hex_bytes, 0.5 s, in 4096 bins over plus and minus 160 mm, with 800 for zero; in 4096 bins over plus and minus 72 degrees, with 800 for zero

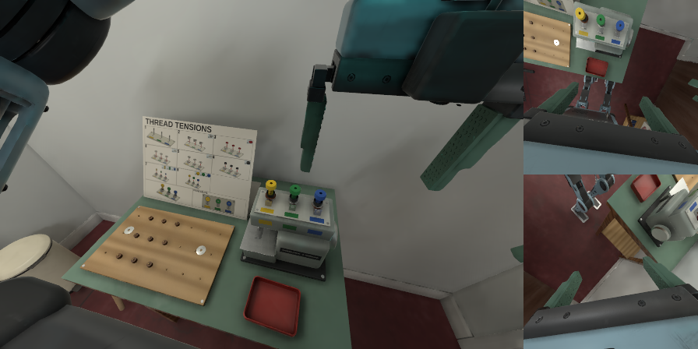R 410 263 69, -36 93 9, -66 -32 68, 110. L 107 110 137, 0 100 0, 97 0 -23, 110. Base. Head 13 41. Camera 505, 0 66 75, 100 0 0

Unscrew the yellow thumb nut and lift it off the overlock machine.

920AF692E82285D857000800800800800800800000800800800800800
